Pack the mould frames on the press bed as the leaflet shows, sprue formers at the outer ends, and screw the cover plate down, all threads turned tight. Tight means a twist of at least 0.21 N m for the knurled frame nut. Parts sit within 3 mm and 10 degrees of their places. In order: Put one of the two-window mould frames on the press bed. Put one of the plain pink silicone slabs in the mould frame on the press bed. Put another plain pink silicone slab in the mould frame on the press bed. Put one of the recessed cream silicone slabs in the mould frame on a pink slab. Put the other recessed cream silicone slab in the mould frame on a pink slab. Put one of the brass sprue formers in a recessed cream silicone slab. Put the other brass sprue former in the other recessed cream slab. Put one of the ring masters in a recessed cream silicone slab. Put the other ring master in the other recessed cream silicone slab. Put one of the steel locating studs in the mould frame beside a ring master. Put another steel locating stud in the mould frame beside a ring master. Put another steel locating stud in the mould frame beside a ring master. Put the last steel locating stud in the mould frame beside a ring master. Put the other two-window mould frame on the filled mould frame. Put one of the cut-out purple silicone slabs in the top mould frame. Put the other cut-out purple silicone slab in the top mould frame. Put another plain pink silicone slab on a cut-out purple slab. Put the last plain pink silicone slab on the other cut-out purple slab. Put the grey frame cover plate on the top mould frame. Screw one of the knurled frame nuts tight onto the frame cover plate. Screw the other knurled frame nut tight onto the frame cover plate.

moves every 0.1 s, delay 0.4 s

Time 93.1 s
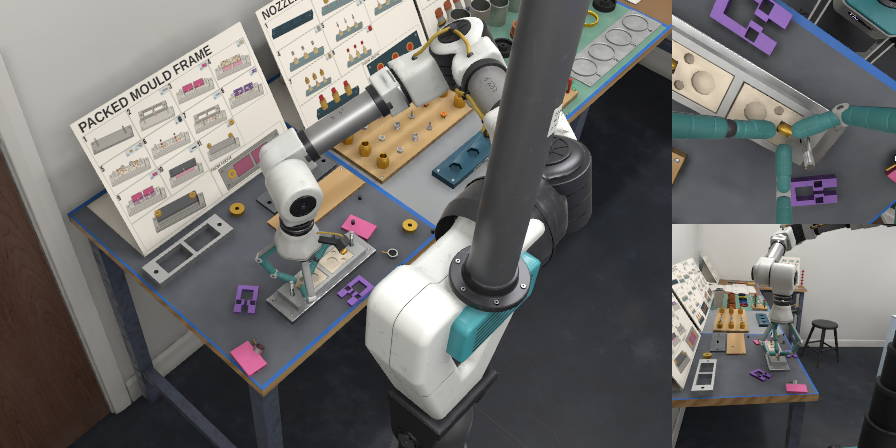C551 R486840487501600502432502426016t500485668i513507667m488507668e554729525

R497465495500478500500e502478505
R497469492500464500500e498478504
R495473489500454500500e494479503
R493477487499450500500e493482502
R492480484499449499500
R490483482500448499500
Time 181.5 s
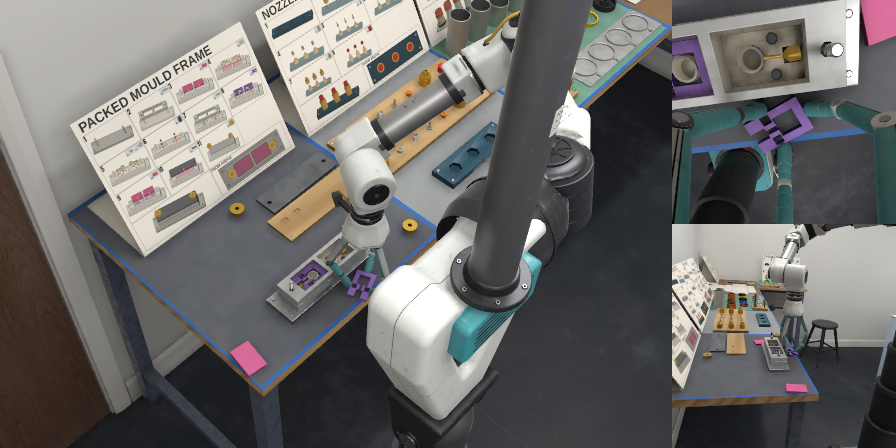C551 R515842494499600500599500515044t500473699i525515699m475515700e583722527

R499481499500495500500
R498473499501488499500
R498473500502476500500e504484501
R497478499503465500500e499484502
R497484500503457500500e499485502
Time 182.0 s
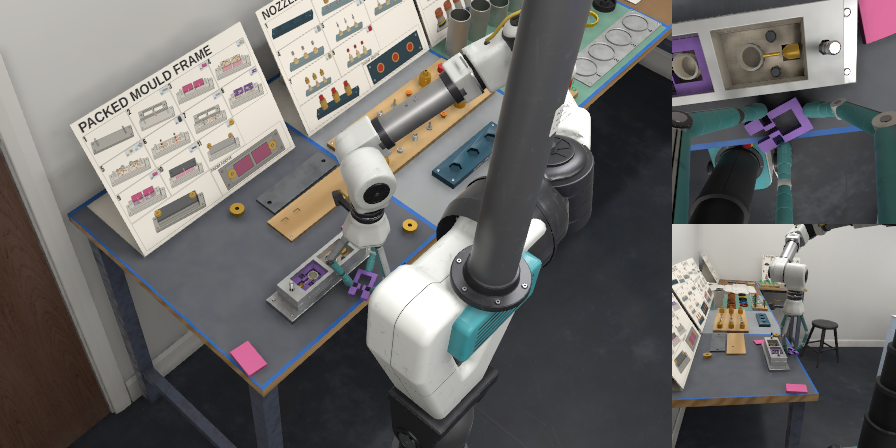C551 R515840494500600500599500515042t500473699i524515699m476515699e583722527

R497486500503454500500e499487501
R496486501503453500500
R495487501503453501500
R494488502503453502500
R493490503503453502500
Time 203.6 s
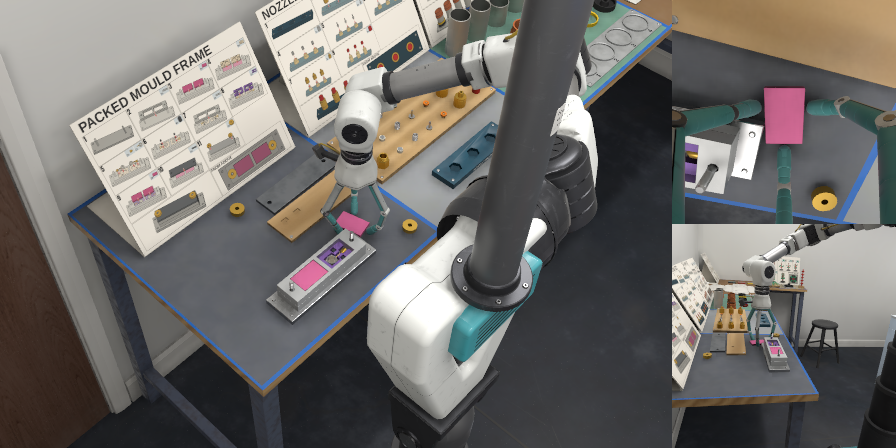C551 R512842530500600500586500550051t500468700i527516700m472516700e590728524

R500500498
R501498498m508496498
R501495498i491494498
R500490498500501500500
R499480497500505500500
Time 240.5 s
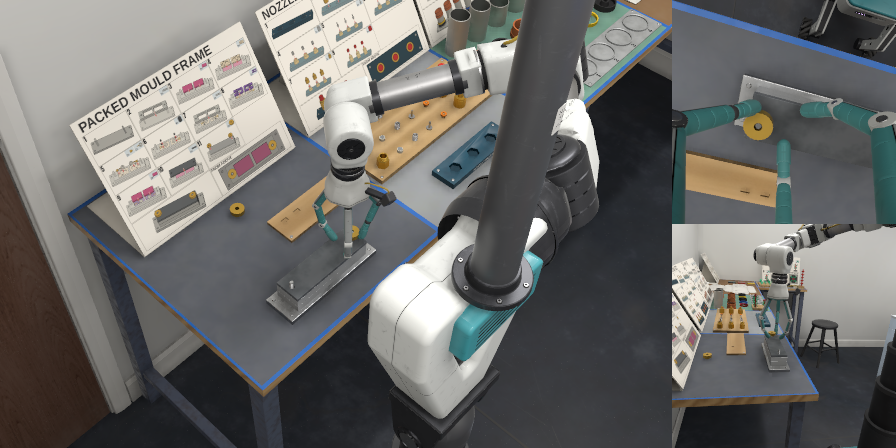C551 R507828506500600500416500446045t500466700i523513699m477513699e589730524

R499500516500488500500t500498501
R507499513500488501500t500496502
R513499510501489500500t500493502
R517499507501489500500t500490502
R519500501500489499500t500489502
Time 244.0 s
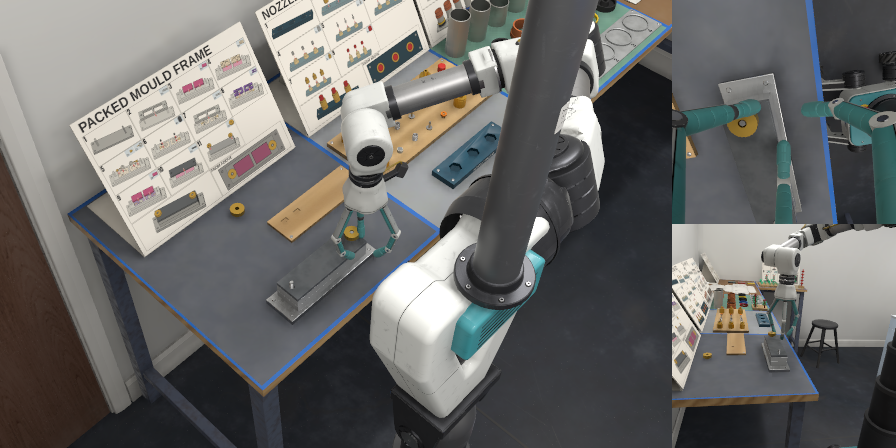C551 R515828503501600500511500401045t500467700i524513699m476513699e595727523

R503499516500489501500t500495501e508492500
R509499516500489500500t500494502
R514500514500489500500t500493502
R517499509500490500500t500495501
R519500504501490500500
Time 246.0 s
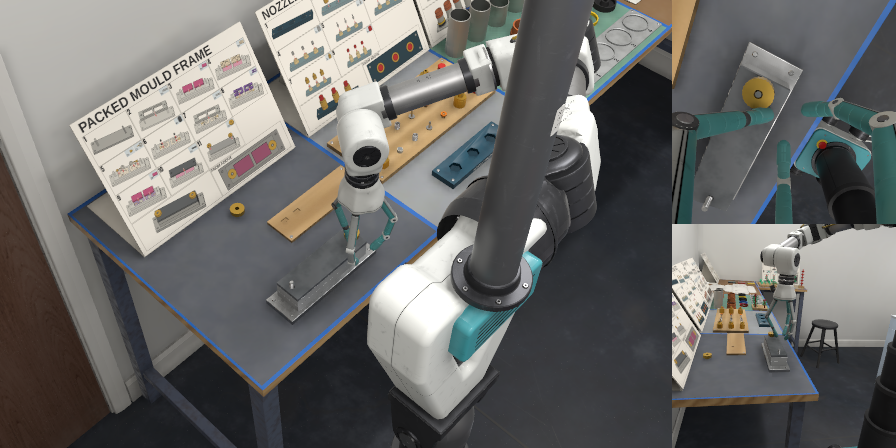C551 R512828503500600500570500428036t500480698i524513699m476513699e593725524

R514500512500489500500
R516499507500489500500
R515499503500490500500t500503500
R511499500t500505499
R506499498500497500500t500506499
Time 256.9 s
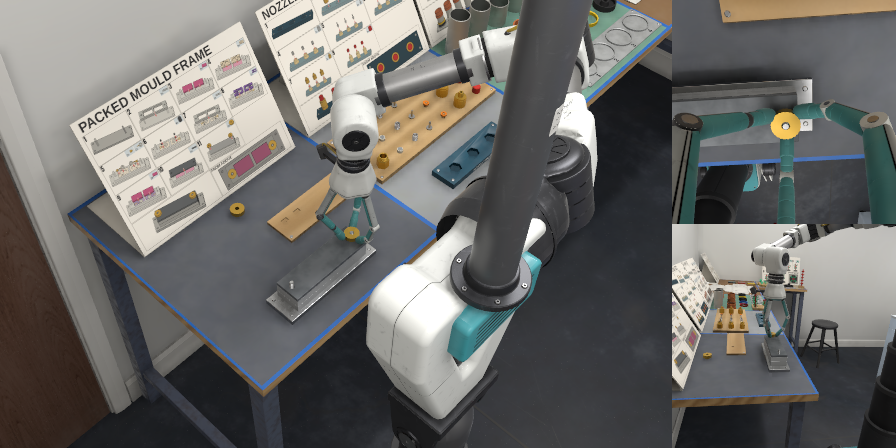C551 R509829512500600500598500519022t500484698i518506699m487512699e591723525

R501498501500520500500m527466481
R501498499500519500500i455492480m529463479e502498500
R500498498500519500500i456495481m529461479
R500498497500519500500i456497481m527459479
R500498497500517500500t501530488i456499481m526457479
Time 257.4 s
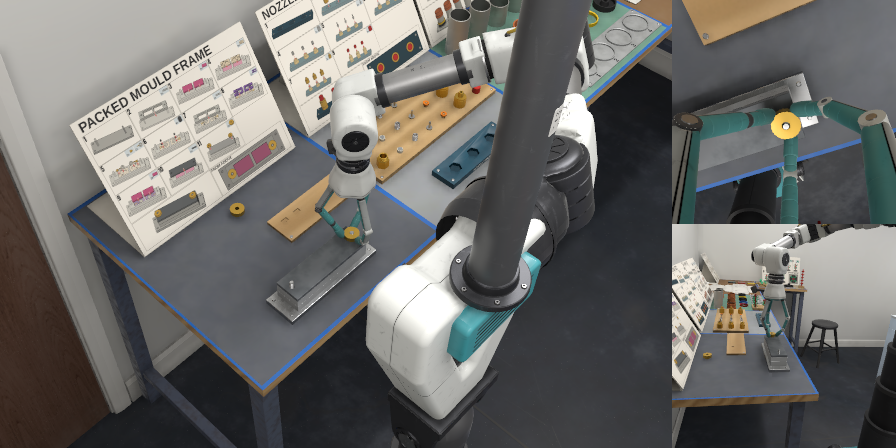C551 R509829513500600500600500490022t500484698i518503698m489515699e591724525

Rt501529488i455501482m525455479
Rt501530488i455503482m523453478
Rt501530488i459507484m523451478
Rt501530487i460508484m524450477
Rt501530487i460510484
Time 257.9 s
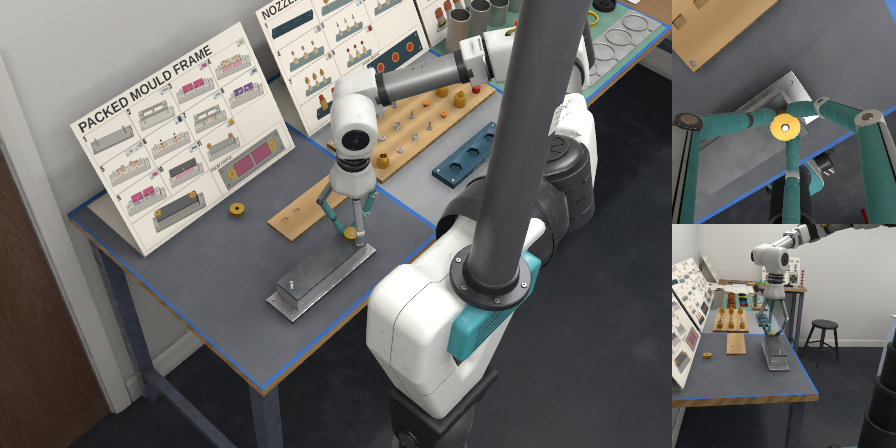C551 R509829513500600500593500464022t500484698i516500698m490518698e591724525

R499496494t501516495i479504494m518477491
R499493494t500500501i499500500m500499500
R499489494t500499500i501500500m499500500
R499485495t500499499i500501499m498500500
R499485496500489500500t500499499i499502499m498500500
R500490497500471500500t500498500i499502499m498501500
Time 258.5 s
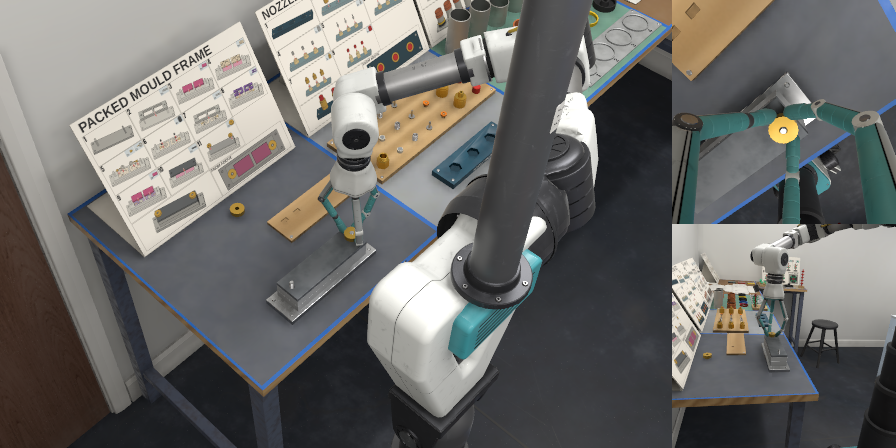C551 R510829514500600500592500460020t500485698i513499697m489518699e591724525

R500498499500464500500t500495501i505508501m495499500
R501506499500474500500t500495501i505509501m494496500
R500510499i504509502m494495501
R500511499t500498501m496496501
R500508499i501503501
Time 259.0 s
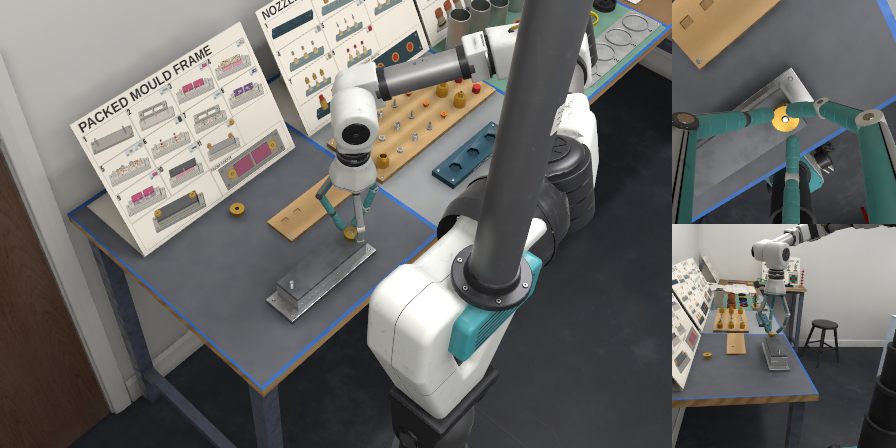C551 R509824512500600500596500471026t500481698i516500697m487519699e592723525

hold
Rm500499500
hold
hold
Rt500505500i496498500m505497500
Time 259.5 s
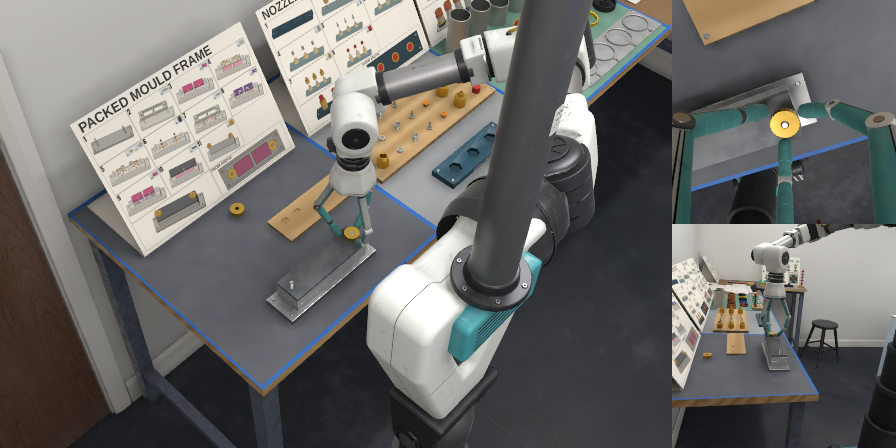C551 R510828513500600500600500494036t500475700i521511699m479513700e591724525

hold
Rt500505500i496498500m505497500
Rt500505500i496498500m505497500
Rt500501500i499500500m501499500
Rt500512496i485492495m516491494
Rt500524490i470483486m531482485
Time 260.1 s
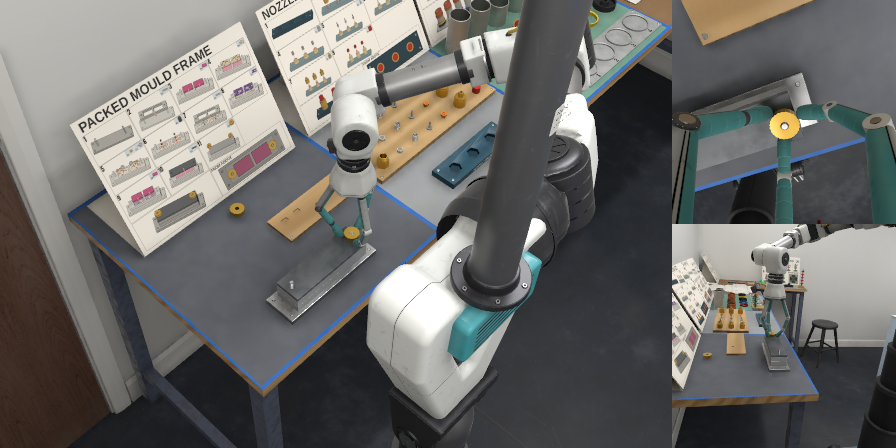C551 R510829513500600500600500494027t500480700i518510700m482510700e591724525

Rt500533485i460476478m542476477
R500499499500503500500t500531487
R500498498500509500500
R500498498500515500500
R500498499501518500500t500523491i469482485m532481484e502498500
R500498499501519500500t500520493i471485488m528482487
R500498499500519500500i470486487m527480487
R500498499500519500500t500524491i465485484m530477484
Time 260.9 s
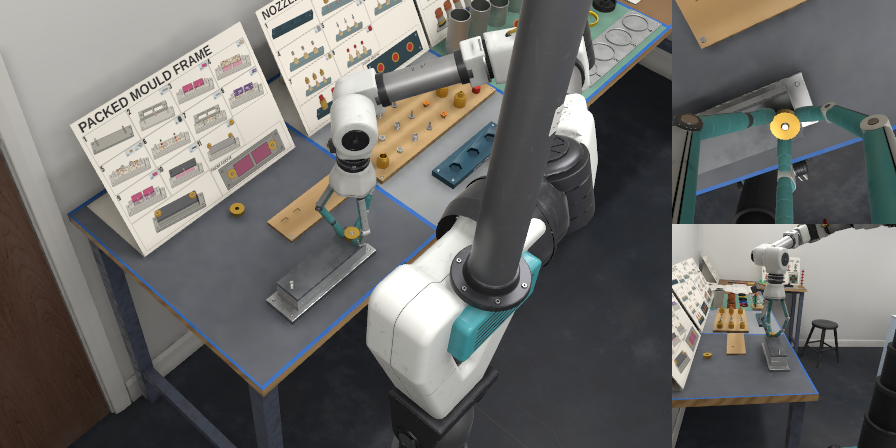C551 R509829513500600500599500488022t500484698i516509699m485510699e591724525

R501498499500519500500t500527489i460485481m532473481
R501498499500519500500t500530488i456484479m534470479
R501498500500519500500i454486478m533468479
R501498500500520500500i454488479m531467480
R502498500501520500500i453491479m529465480
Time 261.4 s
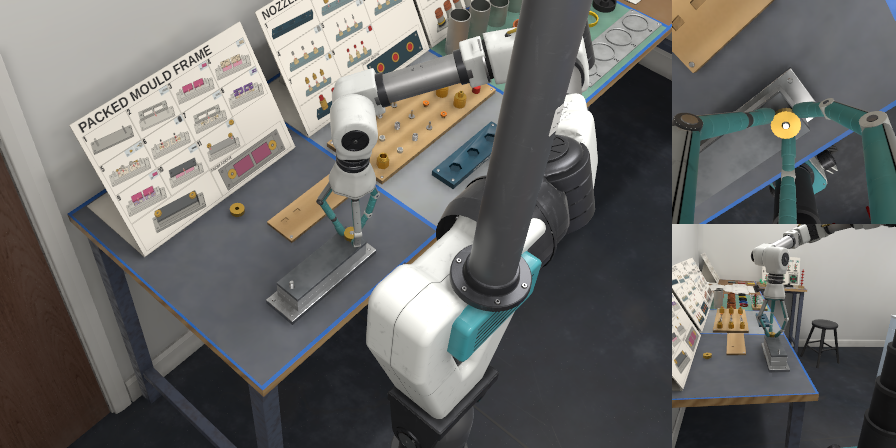C551 R509829512500600500592500461023t500484698i519505699m488513699e591724525

R500498498500520500500i455493480m530462479
R500498497500519500500t500530487i455495480m529460478
R500498497500516500500i455497480m528458478
R500498497t501530488i455499481m526456478
Rt501529488i455501481m525454478
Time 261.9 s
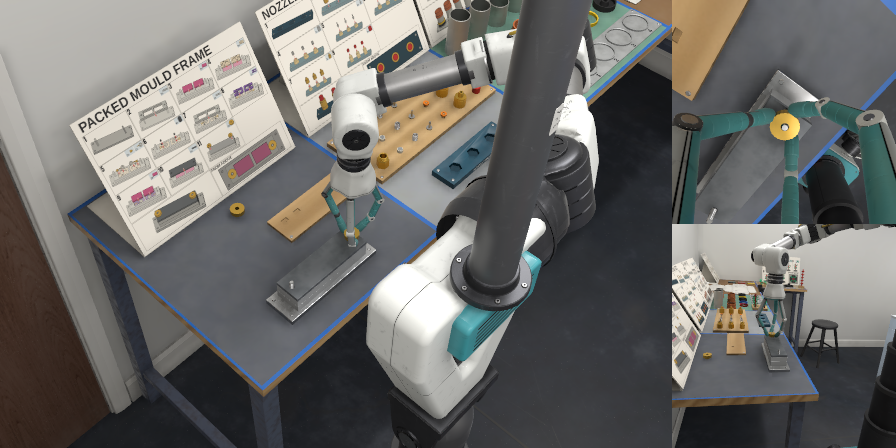C551 R510829513500600500577500436022t500484698i517501698m490516699e592725524

Rt501529488i454503482m524452478
Rt501529488i454504482m523450477
Rt501529488i454506482m523449477
R500496497t501515495i476502493m518476490
R500493497t500501500i499500500m500500501
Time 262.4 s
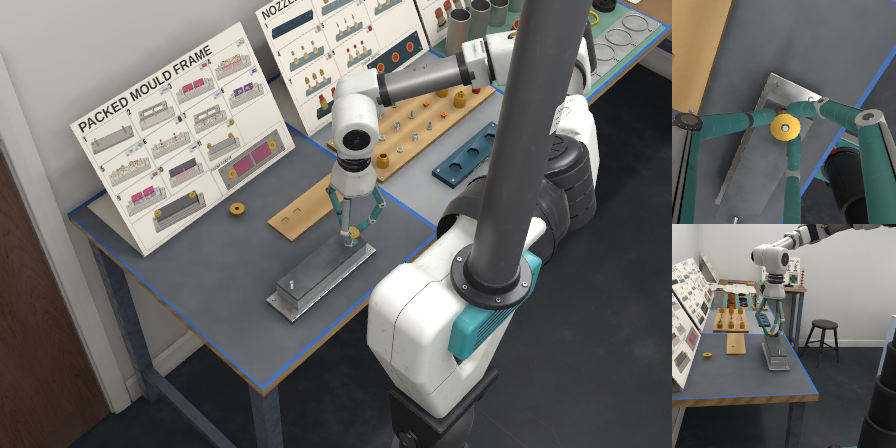C551 R510829513500600500566500425021t500484698i516500698m491518699e592725524

R500491497t500499500i501500500m499501500
R500489497t500499500i501501500m498500500
R500489497t500499499i500502499m498500499
R500491498t500499499i500502499m498501499
R500493499t500497500i502503500m496501500
R500496499t500497501i502506501m494497501
Rt500497501i501507501m493495501
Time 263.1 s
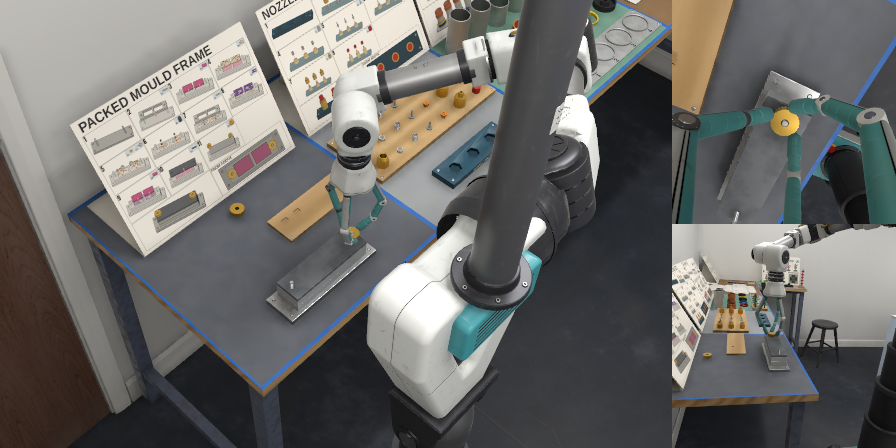C551 R510826513500600500566500424027t500481699i520501699m490519699e593725524

Rt500498501i500506501m495495501
Ri500504501m497497500
Rm498498500
R495496501500496500500t500498500i501502500m498499500
R485492505500487500500e488495504
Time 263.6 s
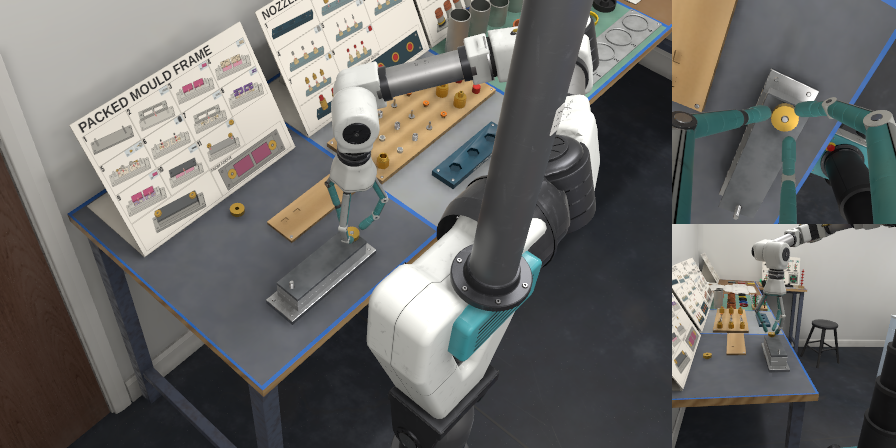C551 R509825513500600500565500424032t500478699i521508699m482515699e593724524

R471489511500475500500
R459491517500463500500
R451494520500455500500
R447497523501450500500
R446498523501448500500
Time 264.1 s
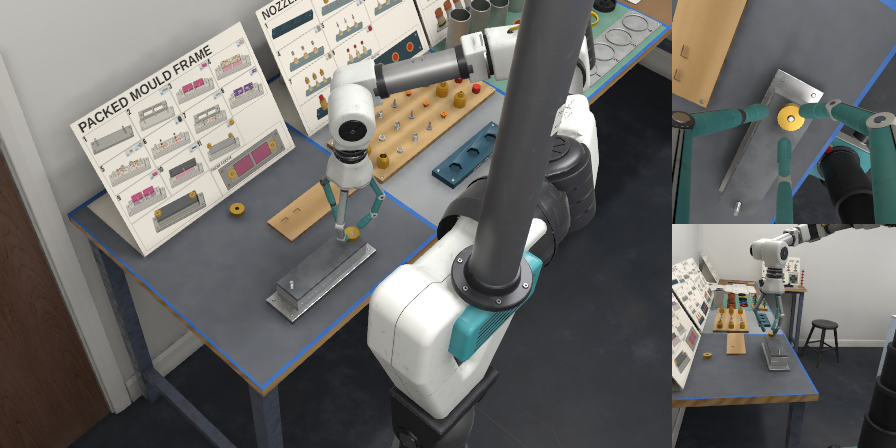C551 R507823514500600500572500430036t500475699i521512699m479513700e591724525

R446498523501448500500
R447498522500448500500
R447498522500448501500
R447500522500448501500
R447503522501448501500
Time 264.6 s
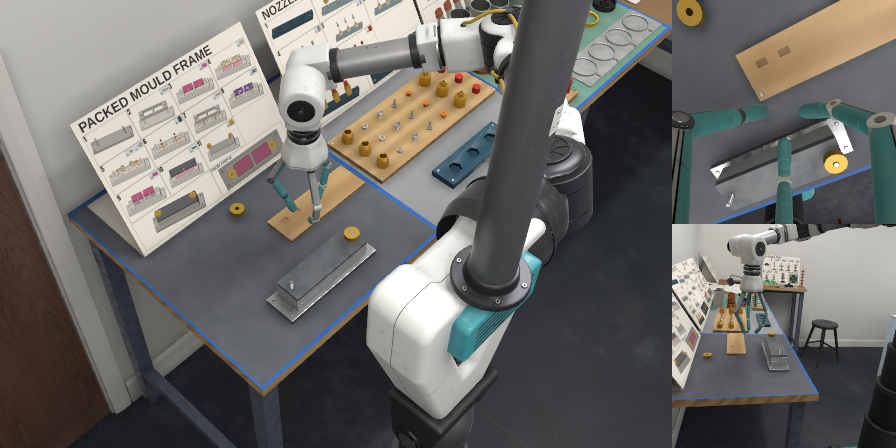C551 R486822524501600500600499492036t500475699i522512699m479513700e573724527

R451512521501450501500
R456523518501453501500
R467532513501463501500
R480534508501478501500
R492528503
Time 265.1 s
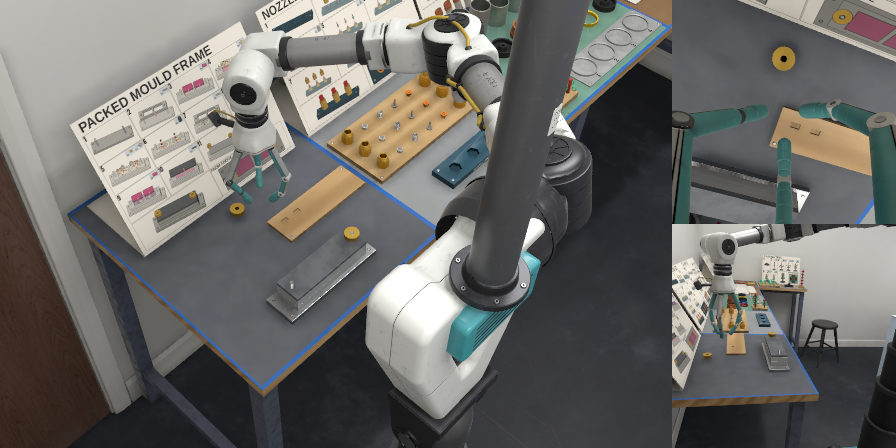C551 R462823534501600499577500564036t500475699i522512699m479513700e550726525

R498516501
hold
hold
hold
R501503498
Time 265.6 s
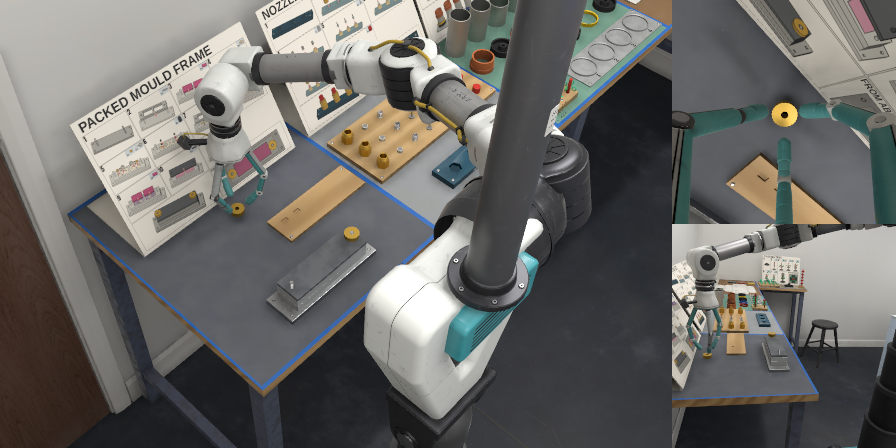C551 R451835539501600499546500589036t500475699i522512699m479513700e533733518

R501507497
R501510497
R500510498
R500508499
R500506498
hold
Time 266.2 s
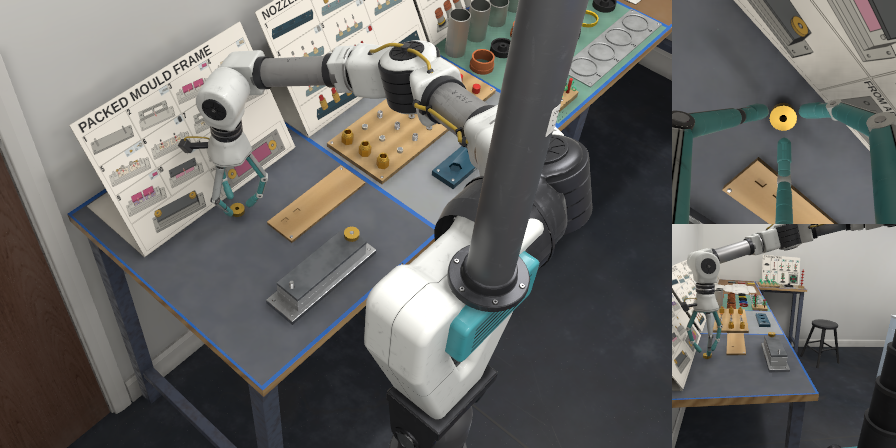C551 R451837539500600500546500589036t500475699i522512699m479513700e533735517

hold
R501499499
hold
hold
hold
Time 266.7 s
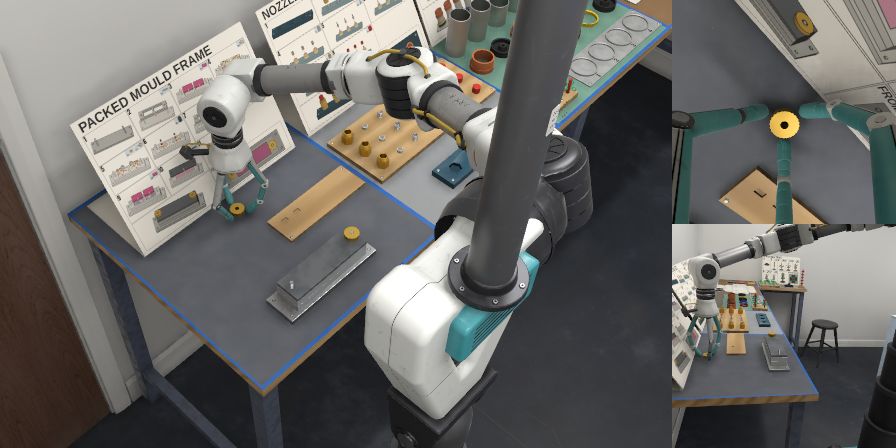C551 R451841539500600500546500589036t500475699i522512699m479513700e532737516

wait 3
Rt500505500i495498500m505497500
Rt500510500i491495500m509494500
Rt500503500i496498499m504497499
Rt500505498i491495497m509495497
Rt500509496i487492494m514492494
Rt500510497i488493496m513493495
R501497498i488493496
R501496498
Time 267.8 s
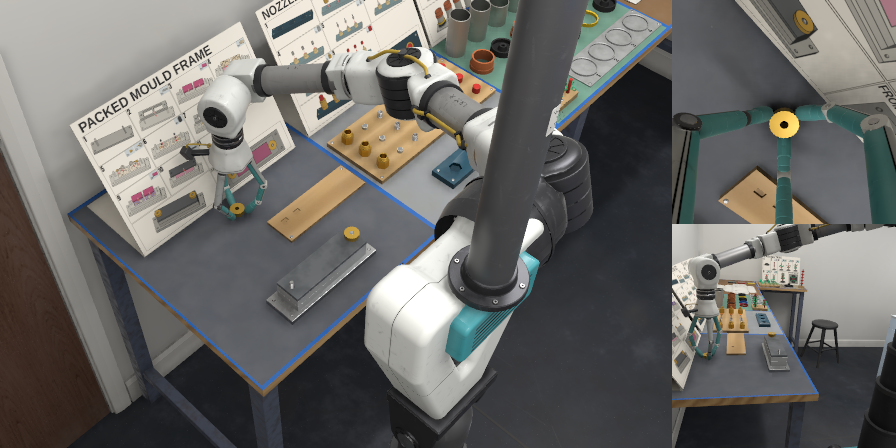C551 R451841539500600500546500589026t500480700i517510700m483510700e532737516

R501494499
R500492499
R502488494500495500500
R507483484500486500500
R514479473500475500500
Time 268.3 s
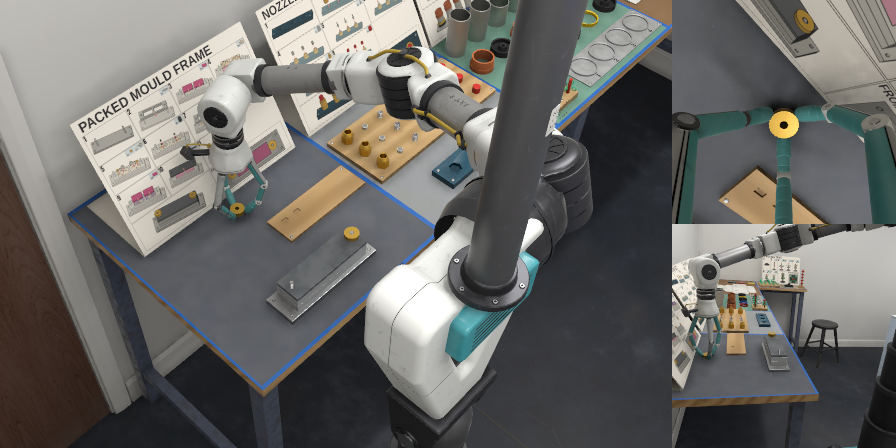C551 R452841539500600500546500589024t500481698i516510699m484509699e532737516

R520479464500464500500
R523481458500456500500e527485513
R524484455500452499500
R524484453499451499500
R525485453499452499500
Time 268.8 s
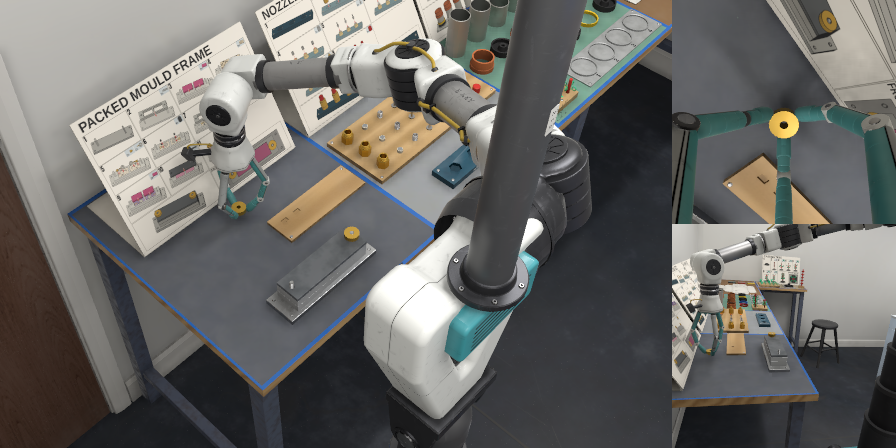C551 R454836535500600500533500594024t500481698i516510699m484509699e537734519

R525485453499452499500
R525485454499452499500
R525486453499451499500
R525486454499451499500
R524486454500452500500
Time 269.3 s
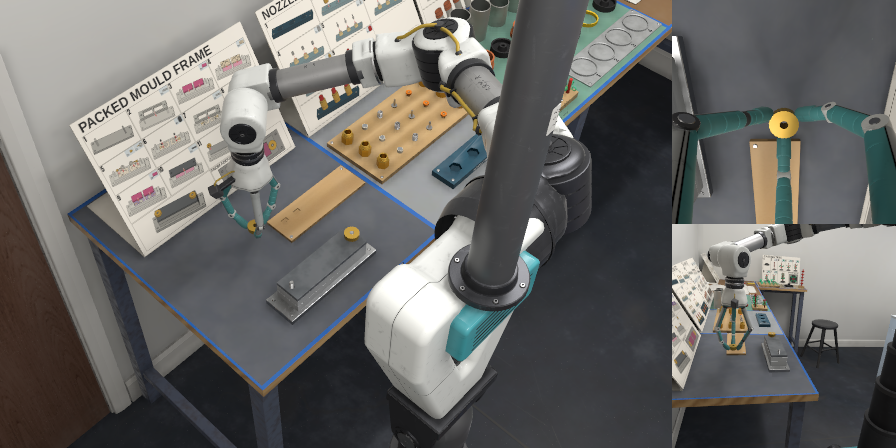C551 R464829516500600501465499594024t500481698i516510699m484509699e548728524

R524487454500453499500
R523491457500458499500
R519497464499468499500
R513501475499480499500
R507502486499490499500
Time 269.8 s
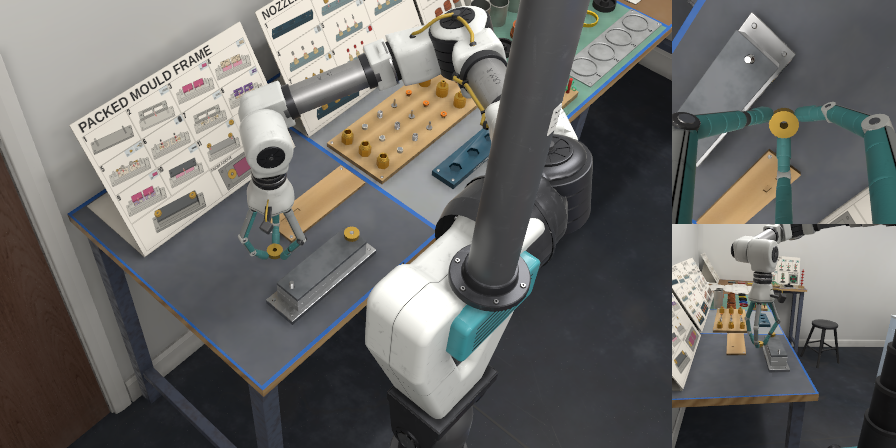C551 R474824497499600501412499547024t500481698i516510699m484509699e554724526

hold
hold
hold
Ri489492496m513494496
hold
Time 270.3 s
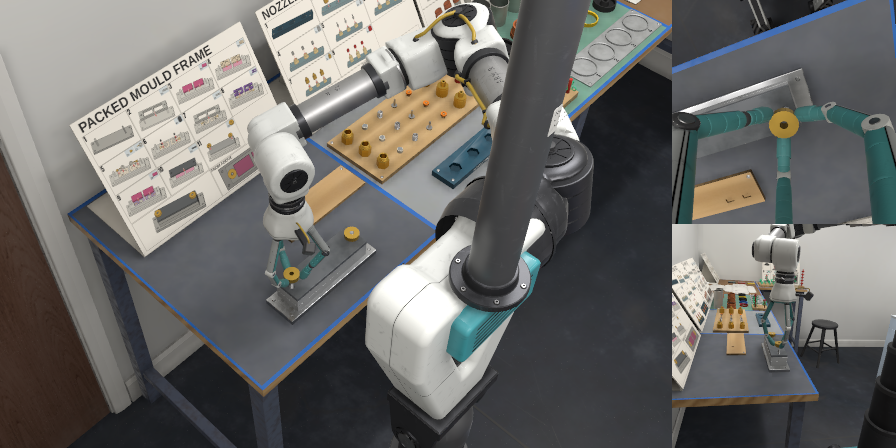C551 R482822483500600500400500504024t500481698i516510699m484509699e554723526

R499499499
hold
hold
hold
R499500499
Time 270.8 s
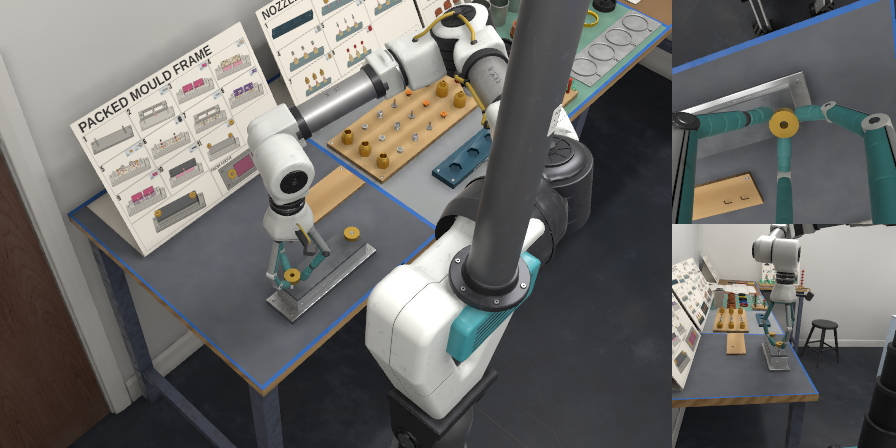C551 R482823483501600500400501503024t500481698i517509699m485509699e554723526

R499501499501500501500
R499503498
R500504498
R500505498
R500505499e500500500
R500506499i488494496m512493496
R501506499
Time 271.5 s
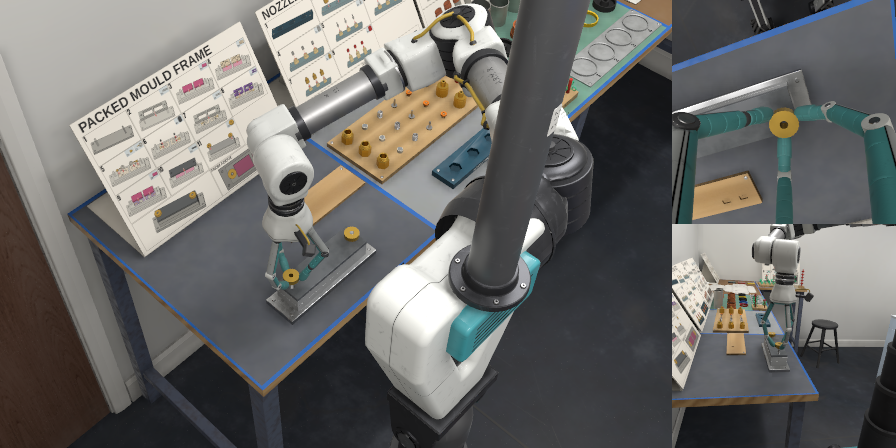C551 R481823483500600500400500503024t500481698i517509699m485509699e554723526

R500505498
R500503498500504500500
R500501499500522500500
R500500499500542500500
R500500499500557500500
